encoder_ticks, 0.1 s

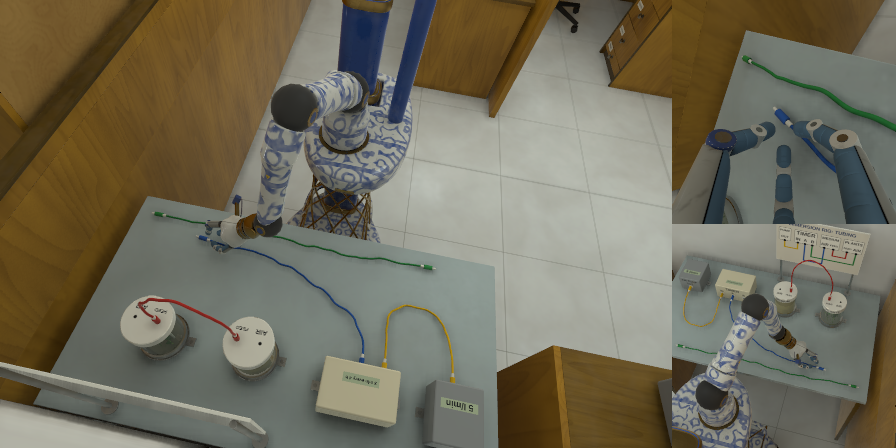R joints 16 53 -3 112 -88 43 -20, 431 -315 47, -7 -73 -68, 7 68 -73, 25, tips 0 -20 146, 18 10 147, -18 10 147. Torso joints 571. Base. Camera 951 82 1102, -52 -4 -85, -19 98 7
2232,2656,2012,3321,1051,2537,1816,25,0,-20,146,18,10,147,-18,10,147,571,0,0,2048

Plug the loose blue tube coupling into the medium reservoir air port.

2236,2659,2010,3317,1047,2533,1816,26,0,-20,146,18,10,147,-18,10,147,571,0,0,2048
